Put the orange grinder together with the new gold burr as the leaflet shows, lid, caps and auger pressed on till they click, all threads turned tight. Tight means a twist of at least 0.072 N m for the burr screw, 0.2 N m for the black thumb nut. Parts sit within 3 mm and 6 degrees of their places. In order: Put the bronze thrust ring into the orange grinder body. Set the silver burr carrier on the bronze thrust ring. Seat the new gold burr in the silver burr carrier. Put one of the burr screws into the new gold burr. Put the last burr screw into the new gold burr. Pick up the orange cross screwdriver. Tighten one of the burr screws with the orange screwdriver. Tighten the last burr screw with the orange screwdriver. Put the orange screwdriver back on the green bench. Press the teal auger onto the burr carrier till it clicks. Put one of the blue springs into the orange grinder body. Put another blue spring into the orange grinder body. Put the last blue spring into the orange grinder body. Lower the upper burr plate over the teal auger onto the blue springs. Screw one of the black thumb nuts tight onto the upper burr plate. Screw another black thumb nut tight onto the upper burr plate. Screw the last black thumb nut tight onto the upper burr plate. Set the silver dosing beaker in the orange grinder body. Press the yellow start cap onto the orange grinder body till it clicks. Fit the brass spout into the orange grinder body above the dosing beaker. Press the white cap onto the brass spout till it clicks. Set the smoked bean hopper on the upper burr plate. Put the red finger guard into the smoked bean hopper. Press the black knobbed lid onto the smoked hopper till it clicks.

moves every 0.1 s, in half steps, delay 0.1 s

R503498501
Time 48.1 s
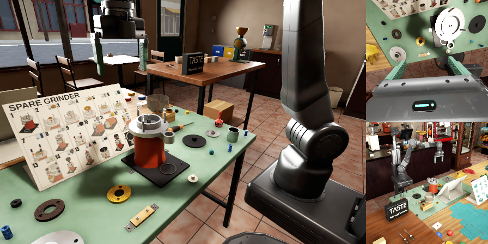C525 R463529386500600500574500567110e555468374

B505502504
B517508514
B531514526
B540519534
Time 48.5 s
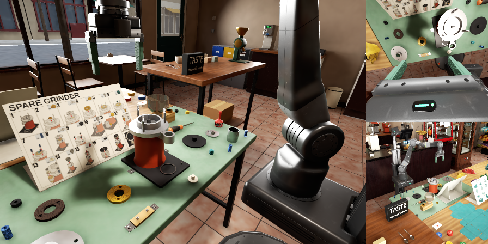C525 R458528383500600500572500569110e552468375

B542520535
B536517530
B524511520
hold
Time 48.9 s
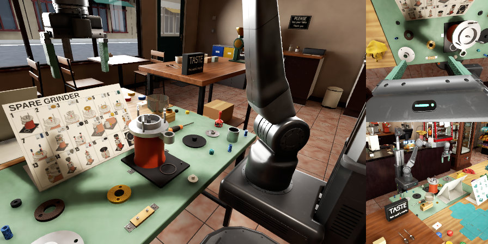C525 R438529376501600500565500576110e533468376

hold
hold
hold
hold
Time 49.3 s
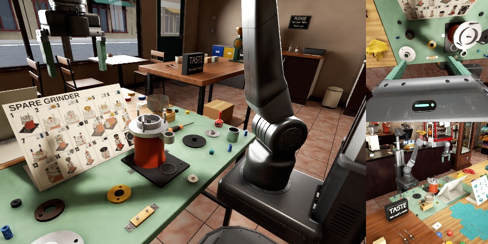C525 R439528375500600500565500576110e531468376

hold
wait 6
R504498500
hold
hold
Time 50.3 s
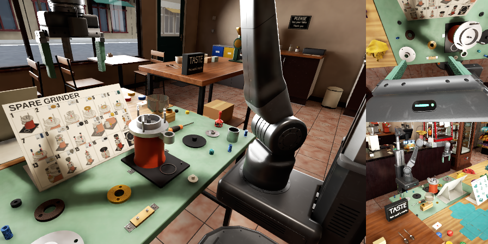C525 R438528375500600500565500576110e531468376

R503498501
hold
R504500505500500500460
R508504521500498500460
R512512543500496500460
R518522570500494500500
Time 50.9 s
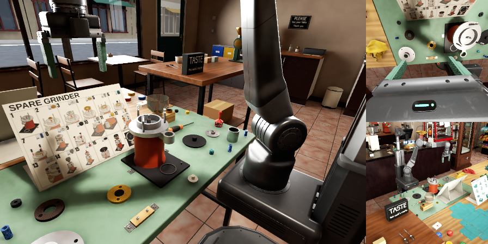C525 R439529377500600500564500577110e532468376

R523530590500492500460
R525532600500490500470
R526534603500490500500
R524538604500488500500
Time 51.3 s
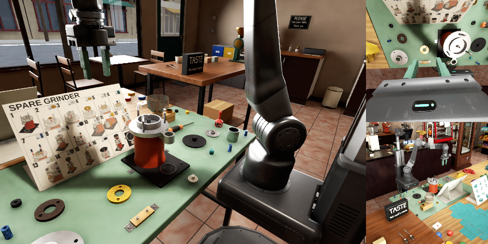C525 R443535395500600500560500580046e534466382

R524538604503488501500
R526538603503488501500
R526538603500486500500
R526540603500486500500
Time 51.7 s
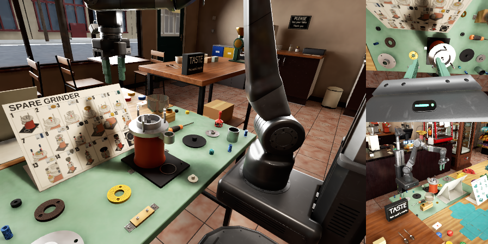C525 R448544418500600500552500585046e534466390

R523540602503486501500
R525540602502488499500
R525544602500488500500
R525546600501488502500
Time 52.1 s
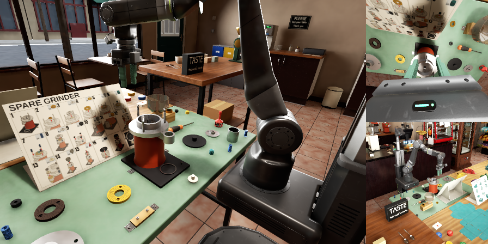C525 R453553441501600500543500590046e531469399

R525548595502488499500
R523550590502490499500
R519552580501492502500
R515548556501494502500
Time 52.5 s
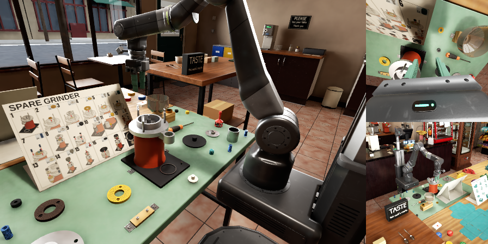C525 R458564462501600499534500594046e527473409

R509538531502496499500
R504520511502498499500
hold
R502498499
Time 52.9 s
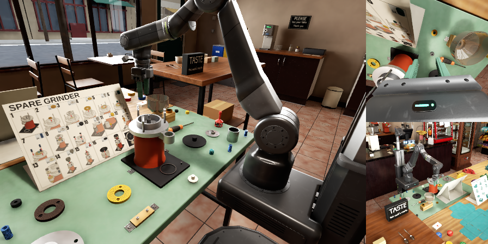C525 R460573471500600500531500595046e524477415

hold
hold
hold
hold
R501498497
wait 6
R495506508501516502500
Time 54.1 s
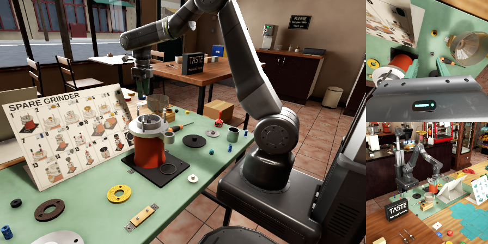C525 R460573471500600500531500595046e524477415

R488514519500536506500
R481522529501556508500
R477526536502572510500
R476528539504582511500
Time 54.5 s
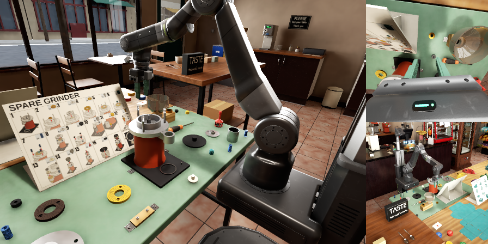C525 R457576474497600501554501584046e521479417

R479532540506584511500
R480542537508580510500
R482558532507568508500
R489582517504540505500
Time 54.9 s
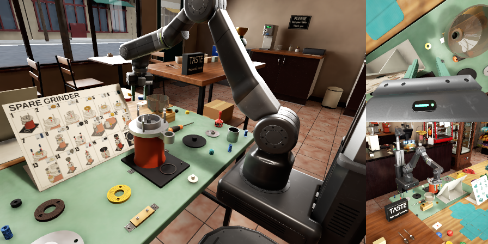C525 R452584483492599508593504537046e517484422

R498602505
R502600499
R504588499
R503568497
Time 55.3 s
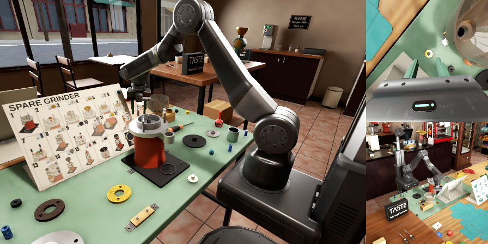C525 R450604486492599511598506520046e509493426

R501548497
R502522499
hold
R502498499
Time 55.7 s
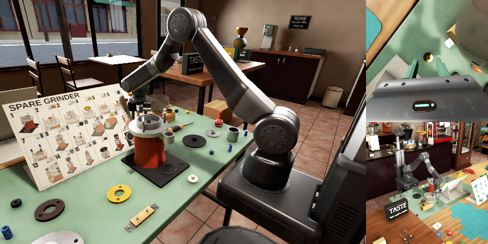C525 R450616486492599512598506520046e505498429

hold
hold
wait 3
R502522499500500500496
R502546499
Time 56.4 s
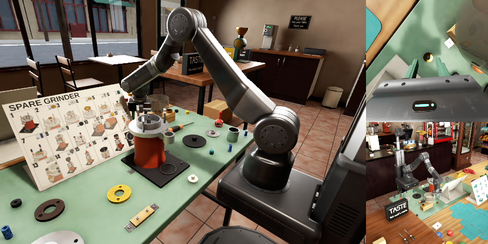C525 R450616486492599512598506520046e505498429

R502552499
R502540499
R502520499
R502504499
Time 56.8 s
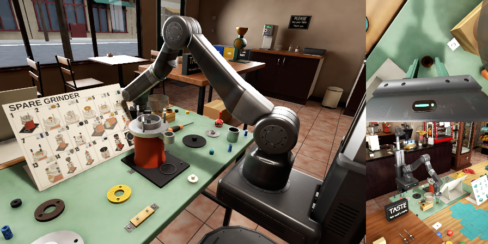C525 R450627486492599511598506520042e501503431

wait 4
R502498499500500500460
R502498499500500500460
R500498500500500500460
hold
R501500497500500500462
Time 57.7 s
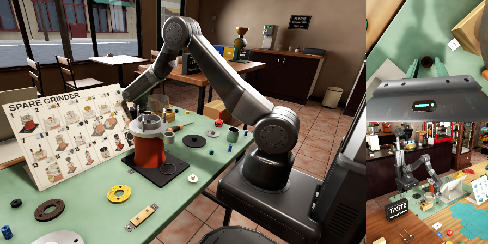C525 R450627486492599512598506520038e501504431

hold
R502486499
R502460499
R502428499
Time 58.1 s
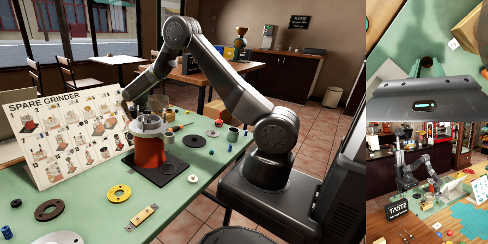C525 R450625486492599511598505520031e501503431

R502400499
R500384500
R500376500
R504376494
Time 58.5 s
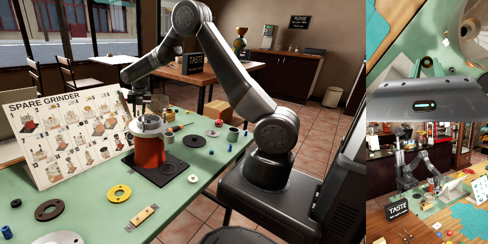C525 R450602486492599512598506520031e509493426

R507378485
R513392461501498497500
R526414428501494497500
R536436403501492497500
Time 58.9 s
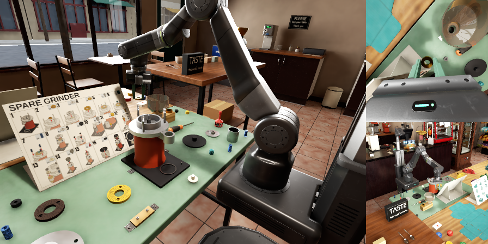C525 R452578479492599512598505522031e518481419

R541452393499494496500
R541464388499494496500
R543472386500492496500
R544478383500492496500
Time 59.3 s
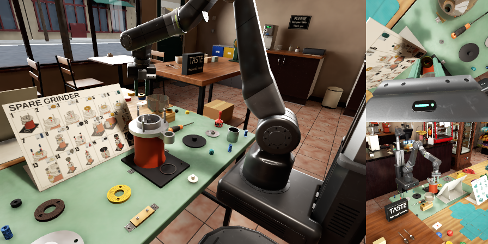C525 R461568456494599512596503527031e532469404

R544486383499492498500
R541496388499494498500
R540508395499494498500
R530522420499496498500
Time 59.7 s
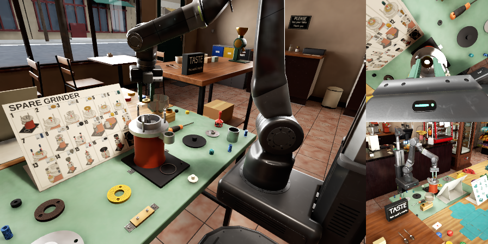C525 R471566428495599513594500533031e548462390

R515534460499498498500
R504532488
R501518497
hold
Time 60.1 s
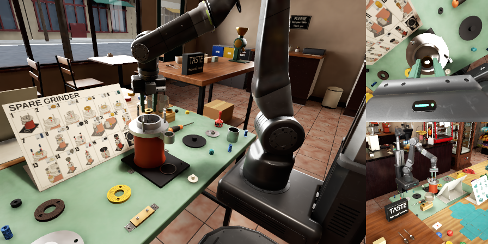C525 R473572423496599513594500534031e547462388

hold
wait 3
R501498502
hold
hold
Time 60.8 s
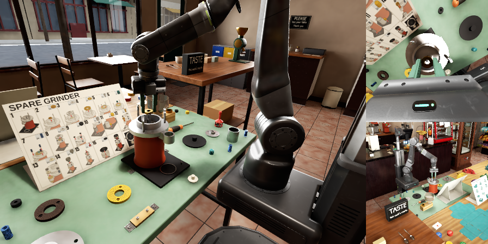C525 R473572423496599513594500534031e547462389

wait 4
R502506499
R502512499
R502512499
R503512501
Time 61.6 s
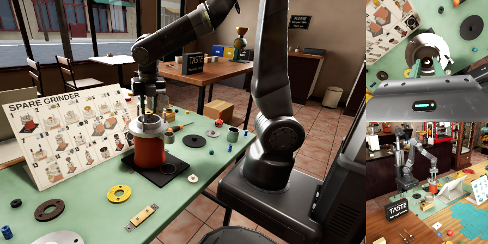C525 R473574423496599513594500534031e546462389

R503514501
R500516500
R500522500
R502528499
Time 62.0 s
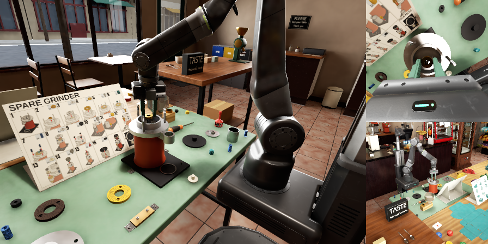C525 R473577423496599513594500534031e544463389

R503528501
R503524501
R502518499
R503510501
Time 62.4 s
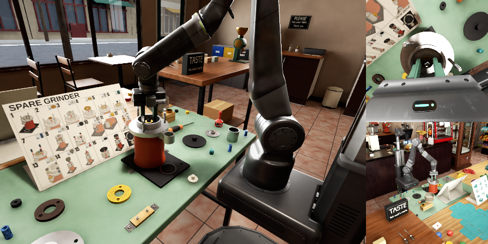C525 R473583423496599513594500534031e540464390

R503504501
hold
hold
R502502499500500500520
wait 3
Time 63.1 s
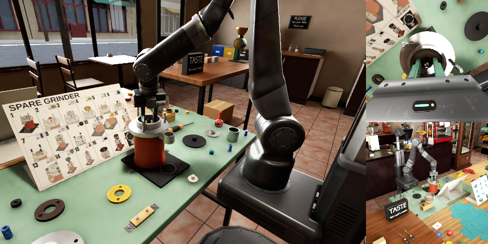C525 R473584423495599513594500534031e539464390

hold
hold
R503488501
R503468501
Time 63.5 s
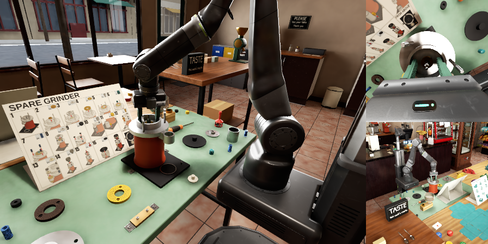C525 R473584423495599513594500534051e539464390

R505440502
R511414507497500499500
R531416525
R560442552497500499500
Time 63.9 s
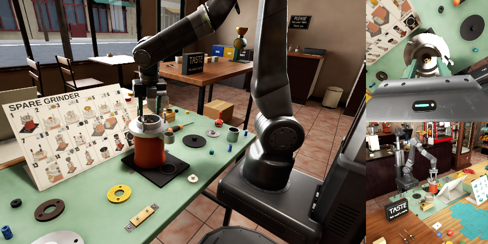C525 R474572423496599512594500534051e547462389

R582476572497500499500
R591504577497500499500
R591526577497500497500
R590540575497500497500
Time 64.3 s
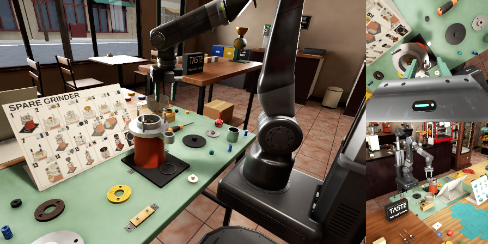C525 R490565437496599510594501534051e559459390

R588546574497500497500
R587550572497500497500
R586556570497500499500
R584560569497500499500
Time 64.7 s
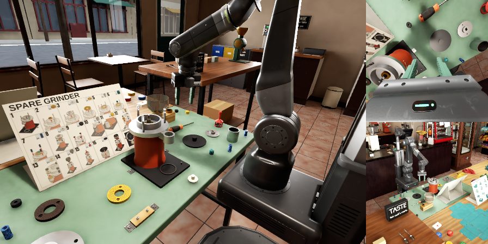C525 R509575453497600506594500534051e560460396

R581562568497500497500
R581566568497500497500
R580570566
R578572565499500496500
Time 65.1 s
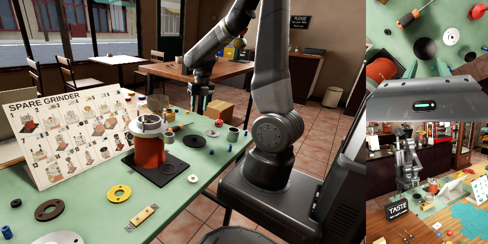C525 R527588468498600503594501534051e555463409

R574574562497500497500
R569578558
R555572545499500498500
R537560529
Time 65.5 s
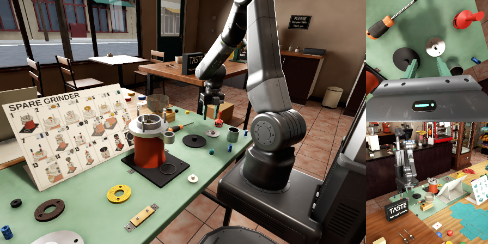C525 R544606483499600500594501534051e553472433

R520540514
R508516504
hold
hold
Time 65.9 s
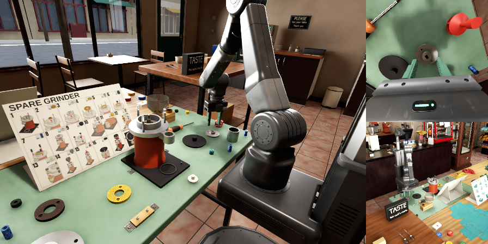C525 R548613486500600500594500534051e552476439

hold
hold
R499498496
hold
hold
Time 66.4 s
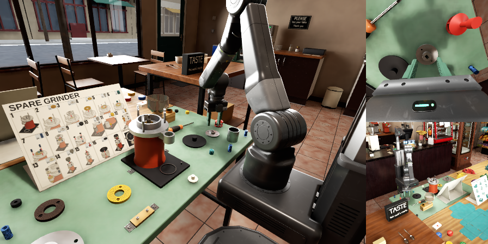C525 R548613486500600500594500534051e552475438

hold
R500526496
R502552493
R500556494
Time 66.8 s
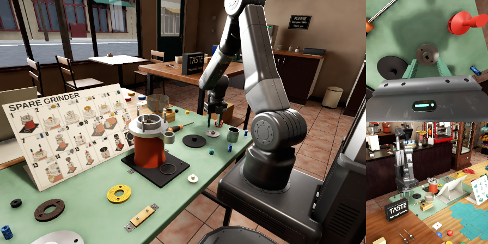C525 R548617486500600500594500534051e551477440

R500544496
R501524497
hold
hold
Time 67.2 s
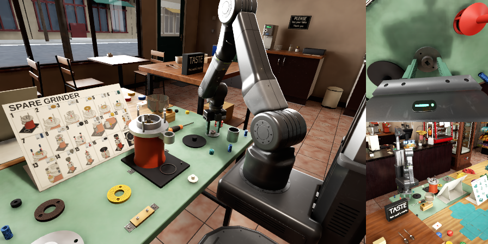C525 R548625485500600500594500534051e548482447

hold
R499500498
R499500498500500500460
R501498497500500500460
R501498497500500500460
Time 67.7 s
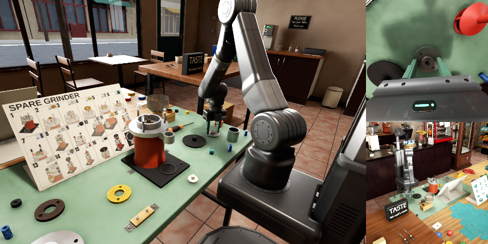C525 R548626485500600500594500534047e547483447

R501498497500500500464
hold
hold
R499488498
R499470498
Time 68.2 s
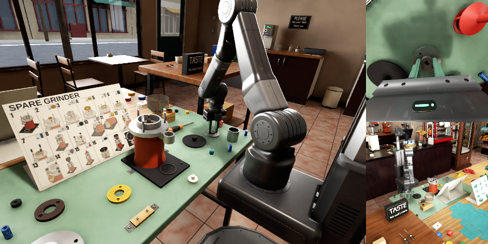C525 R548625485500600500594500534029e548482447

R490448491500494500500
R474428478500484500500
R458418462500474500500
R446416452500468500500
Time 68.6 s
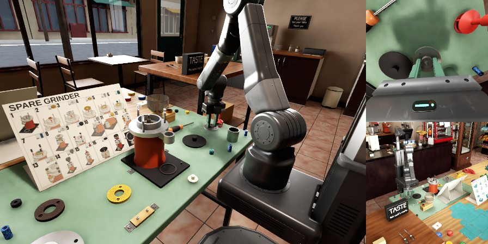C525 R544613482500600500591500542029e550476438

R438418444500464500500
R435420441500462500500
R433422442498458501500
R431424441498456501500
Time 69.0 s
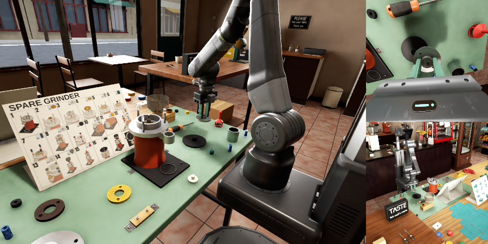C525 R530595470501600500576499565029e552466418

R428428439498456501500
R427430438498454501500
R427432438500452500500
R427434436501452502500
